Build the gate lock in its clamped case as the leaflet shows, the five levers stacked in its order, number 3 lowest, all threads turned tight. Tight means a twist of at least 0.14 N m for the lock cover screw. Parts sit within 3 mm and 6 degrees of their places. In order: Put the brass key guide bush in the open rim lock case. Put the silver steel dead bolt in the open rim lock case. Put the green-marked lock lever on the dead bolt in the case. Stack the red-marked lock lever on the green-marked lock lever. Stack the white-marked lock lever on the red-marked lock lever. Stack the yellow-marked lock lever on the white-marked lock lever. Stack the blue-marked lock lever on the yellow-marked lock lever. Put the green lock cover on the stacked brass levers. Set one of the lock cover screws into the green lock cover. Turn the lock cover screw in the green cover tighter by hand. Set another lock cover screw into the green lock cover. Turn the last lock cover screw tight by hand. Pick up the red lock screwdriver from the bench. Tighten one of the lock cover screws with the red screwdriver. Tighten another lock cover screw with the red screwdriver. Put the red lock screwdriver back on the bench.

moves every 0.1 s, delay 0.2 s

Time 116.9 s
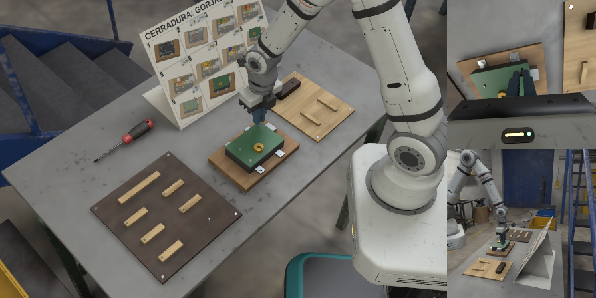C552 R523765484499600500579500561007e560625455

R500504501501500501500
R500504500
R500504499
hold
hold
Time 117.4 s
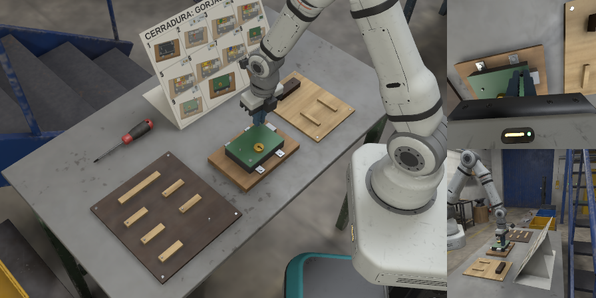C552 R523767484497600502579501561007e559626456

hold
R500503500
R500506500
R500506500
R500504500
hold
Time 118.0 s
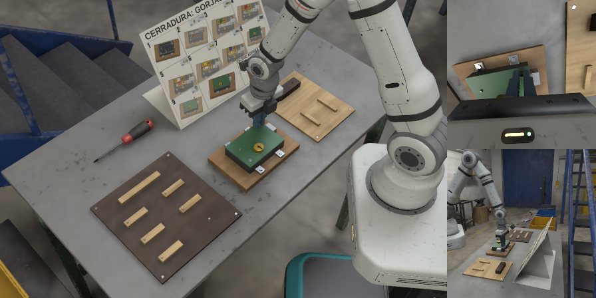C552 R523769484497600502579501561007e558627457

hold
R500504500499500498500
R500504501498504497500
R500504501498523498500
R500503501499544500500
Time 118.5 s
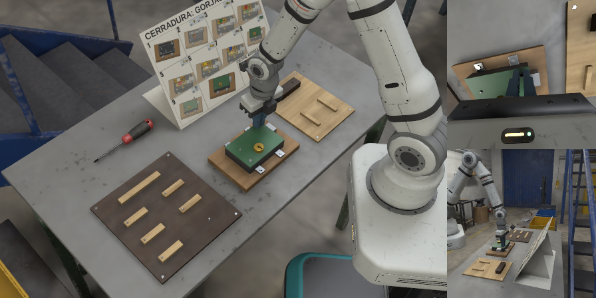C552 R523769484499600501580500560007e557628457

R500503500500555500500
R500503500500557500500
R500503500500557500500
R499503500500558500500
R499503500500558500500
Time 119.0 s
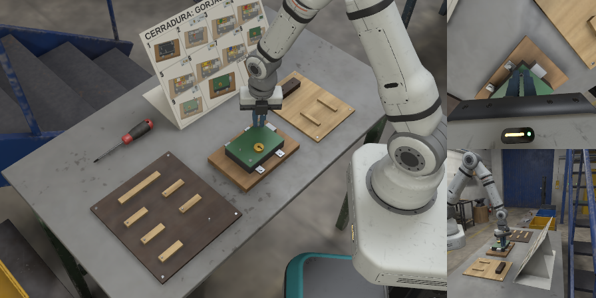C552 R523769485499600500599501483007e557628457

R499502500500558500500
R499502500500558500500
R499502501500558500500
R499502501500557500500
R498502501500557500500
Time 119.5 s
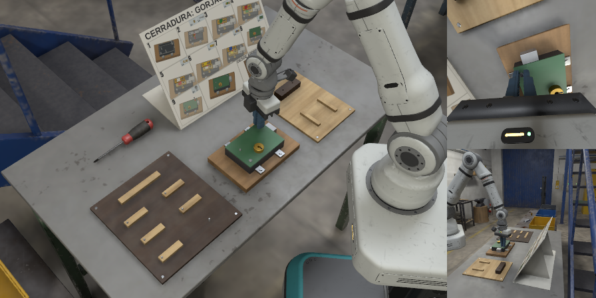C552 R523769484500600500535500406007e557628457

R498502501500558500500
R498502501501558500500
R499502502501558501500
R499502502501558501500
R499502502500558500500
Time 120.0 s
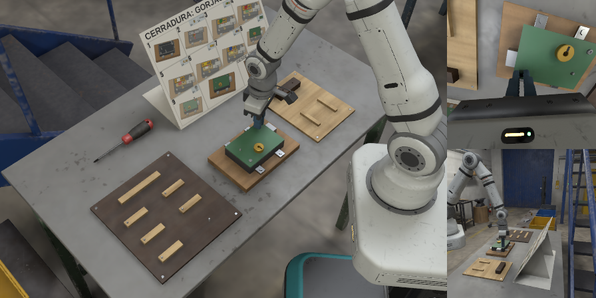C552 R523769484501600500437500422007e557628457

R499502502500557500500
R499502502501557500500
R499501502501558500500
R499501502501558500500
R500501502501558500500
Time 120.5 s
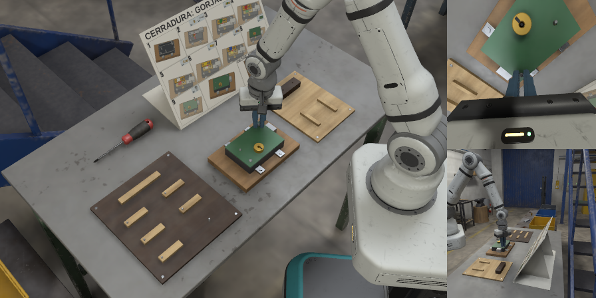C552 R523769484500600500401500514007e557628457

R500501502501558500500
R500501502501558500500
R500501502501558500500
R500501502501558500500
R500501501501558500500
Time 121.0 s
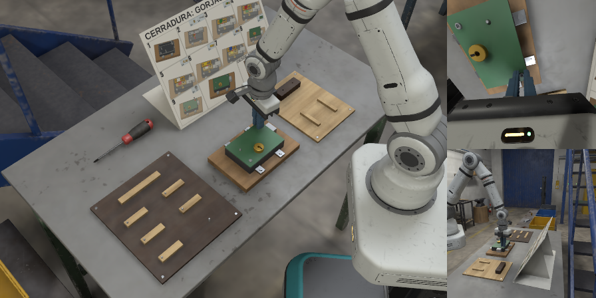C552 R522769484500600500462500592007e557628457

R500501501501554500510
R500501501501534500507
R500501501500514500500
R500501500500503500500
R500499500500496500500
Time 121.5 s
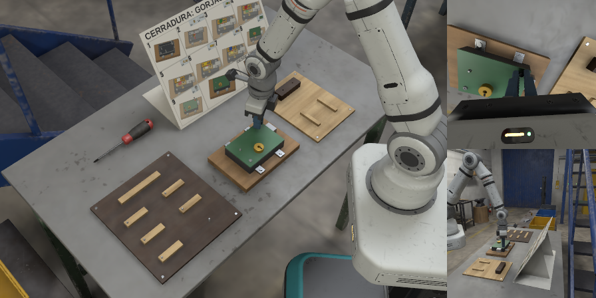C552 R522770485500600500541500591014e556628458

R500499500500477500500
R500500500500456500500
R500500500500445500500
R500500500500443500500
R501500500500443500500
